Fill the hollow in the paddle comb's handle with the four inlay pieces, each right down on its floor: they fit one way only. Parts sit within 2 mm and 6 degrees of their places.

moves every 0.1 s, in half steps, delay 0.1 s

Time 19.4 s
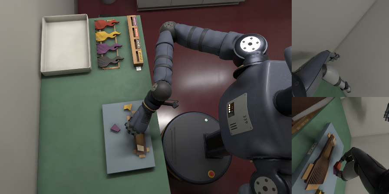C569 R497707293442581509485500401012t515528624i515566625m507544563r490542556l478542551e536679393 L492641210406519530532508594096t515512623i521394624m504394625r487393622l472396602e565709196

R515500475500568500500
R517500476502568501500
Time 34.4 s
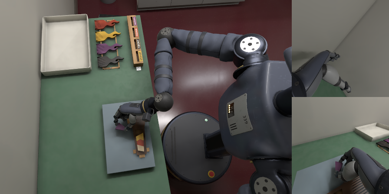C569 R489708294471578444411500545017t515524624i515568625m507543568r491540560l479540554e534681387 L492641210407519530532508594096t515512623i521394624m504394625r487393622l472396602e565709196

R556498504500436500500e539470577
R554502502500436500500m500500497l500501498e537466565
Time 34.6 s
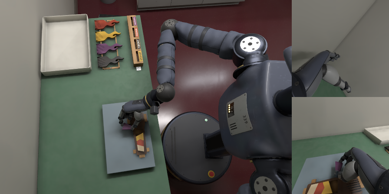C569 R496707294485578439403500524017t515524624i515568625m507544566r491541558l479540553e538678395 L492641210407519530532508594096t515512623i521394624m504394625r487393622l472396602e565709196

R546508501500446500500m500501498r499501498
R535512502498458499500
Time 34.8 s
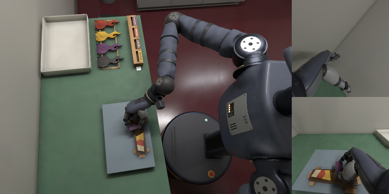C569 R502707294499578438400500501017t515524624i515568625m507544564r491541557l479541552e542675402 L492641210407519530532508594096t515512623i521394624m504394625r487393622l472396602e565709196

R521510501499476497500
hold
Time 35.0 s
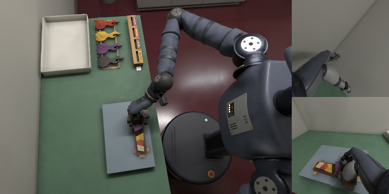C569 R505709294507578438401500488017t515524624i515568625m507544564r490542556l478541551e544673406 L492641210407519530532508594096t515512623i521394624m504394625r487393622l472396602e565709196

Rm500501499r500502499l500501500
hold
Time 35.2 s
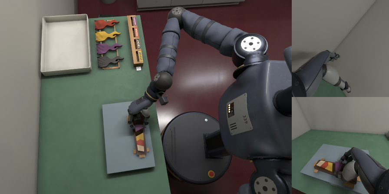C569 R506709294509578438401501487017t515524624i515568625m507544564r490542556l478541551e544672407 L492641210407519530532508594096t515512623i521394624m504394625r487393622l472396602e565709196

R500500500499500502500
R501504492497500508500
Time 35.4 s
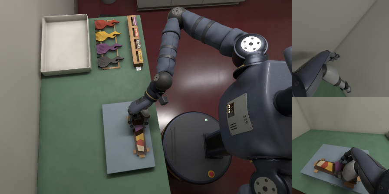C569 R506709294509578438401500487018t515524624i515568625m507545563r490543556l478542551e544672407 L492641210407519530532508594096t515512623i521394624m504394625r487393622l472396602e565709196

R504510482495500513500
R505514479497500509500
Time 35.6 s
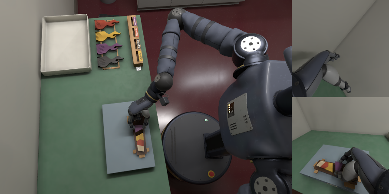C569 R506710293506577437401497487018t515524624i515568625m507545563r490543556l478542551e545673407 L492641210407519530532508594096t515512623i521394624m504394625r487393622l472396602e565709196

R504516482
R501514490
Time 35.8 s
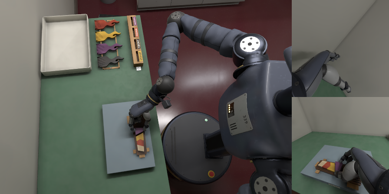C569 R506711291504577436401494487018t515524624i515568625m507545563r490543556l478542551e545677405 L492641210407519530532508594096t515512623i521394624m504394625r487393622l472396602e565709196

R501512498
R502508501
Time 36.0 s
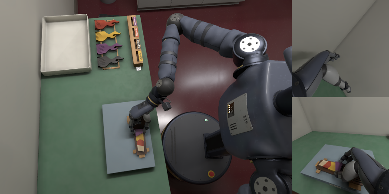C569 R506713290504577436401494487018t515524624i515568625m507545563r490543556l478542551e544678404 L492641210407519530532508594096t515512623i521394624m504394625r487393622l472396602e565709196

R504504501
R502502501502500494500
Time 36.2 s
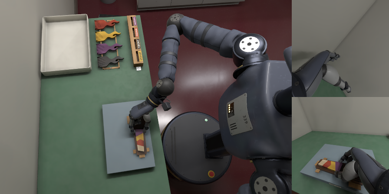C569 R507713290504577436401494487018t515524624i515568625m507545563r490543556l478542551e545679404 L492641210407519530532508594096t515512623i521394624m504394625r487393622l472396602e565709196

R498504499502500488500
R496504499502500488500
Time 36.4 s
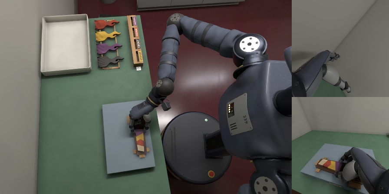C569 R507714290506577437401497487018t515524624i515568625m507545563r490543556l478542551e545678404 L492641210407519530532508594096t515512623i521394624m504394625r487393622l472396602e565709196

R497504501
Re497492501
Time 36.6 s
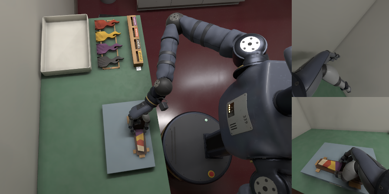C569 R506714290509577437401501487018t515524624i515568625m507545563r490543556l478542551e544677403 L492641210407519530532508594096t515512623i521394624m504394625r487393622l472396602e565709196

hold
hold
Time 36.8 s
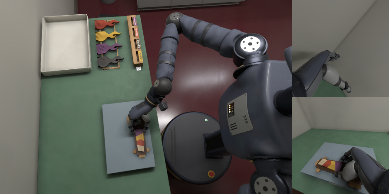C569 R506714290509577437401501487018t515524624i515568625m507545563r490543556l478542551e543676403 L492641210407519530532508594096t515512623i521394624m504394625r487393622l472396602e565709196

hold
Rt500510498i501490498
Rt500501500i500499500
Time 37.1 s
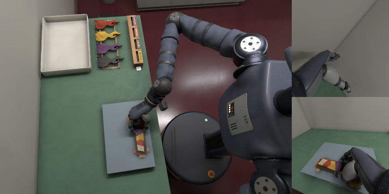C569 R506714290509577437401501487018t515524624i515568625m507545563r490543556l478542551e543676403 L492641210407519530532508594096t515512623i521394624m504394625r487393622l472396602e565709196

Rt500499500i500501500
Rt500498500i500503500
